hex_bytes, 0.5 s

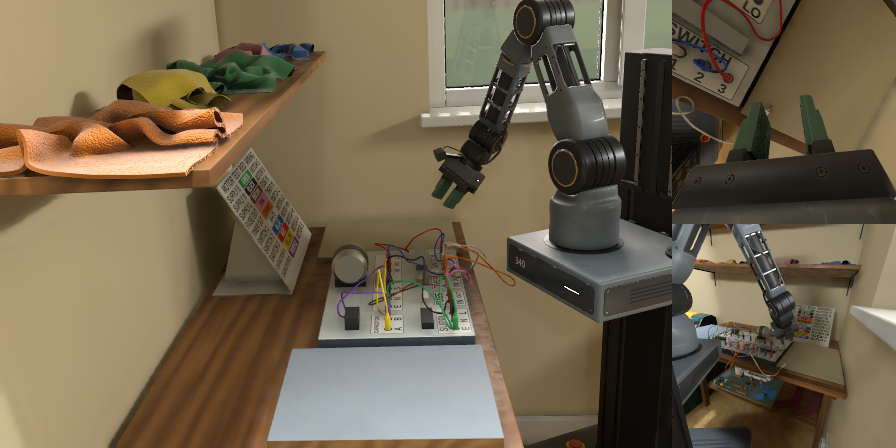R 239 521 1773, -58 82 1, -53 -39 75, 34. Base. Camera 676, -2 31 95, 100 6 0

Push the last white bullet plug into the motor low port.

6FE7C285B6E19A4C1EA44800800800
